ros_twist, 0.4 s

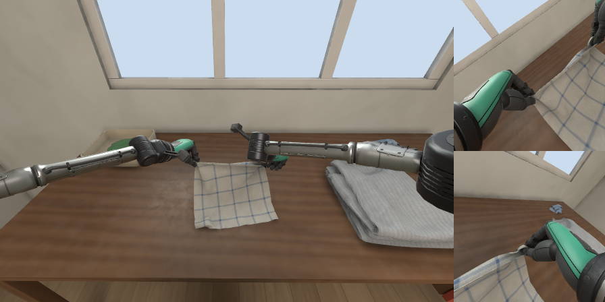R 638 -142 937, 31 3 -95, 62 -76 17, 0, tips 15 41 125, 21 51 126, 3 47 125, -13 47 122, -28 49 109. L 640 115 936, 23 -26 -94, -89 33 -31, 0, tips 14 -41 125, 22 -51 126, 4 -52 126, -13 -47 122, -28 -49 109. Base. Head 0 32. Camera 122 0 1367, 81 0 -59, 0 -100 0

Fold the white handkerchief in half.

right_twist: {linear: {x: 0.102, y: -0.001, z: -0.059}, angular: {x: 0.00, y: 0.00, z: 0.00}}
right_gripper: {position: 0.000}
right_thumb: {thumb_x: 0.000, thumb_y: 0.000, thumb_z: 0.000}
right_index: {index_x: 0.000, index_y: 0.000, index_z: 0.000}
right_middle: {middle_x: 0.000, middle_y: 0.000, middle_z: 0.000}
right_ring: {ring_x: 0.000, ring_y: 0.000, ring_z: 0.000}
right_little: {little_x: 0.000, little_y: 0.000, little_z: 0.000}
left_twist: {linear: {x: 0.101, y: -0.001, z: -0.061}, angular: {x: 0.00, y: 0.00, z: 0.00}}
left_gripper: {position: 0.000}
left_thumb: {thumb_x: 0.000, thumb_y: 0.000, thumb_z: 0.000}
left_index: {index_x: 0.000, index_y: 0.000, index_z: 0.000}
left_middle: {middle_x: 0.000, middle_y: 0.000, middle_z: 0.000}
left_ring: {ring_x: 0.000, ring_y: 0.000, ring_z: 0.000}
left_little: {little_x: 0.000, little_y: 0.000, little_z: 0.000}
cmd_vel: {linear: {x: 0.000, y: 0.000}, angular: {z: 0.000}}
head: {pan: 0.00, tilt: 0.00}
